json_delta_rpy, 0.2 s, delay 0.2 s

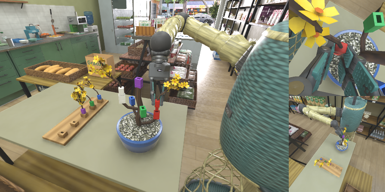R 458 -4 1070, -7 49 -87, 99 15 0, 18. Base. Camera 396 451 1375, 21 -82 -53, -97 -25 0

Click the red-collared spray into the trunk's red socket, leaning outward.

{"arm": {"position": {"x": -0.4, "y": -0.2, "z": -0.7}, "grip": 0.11}}
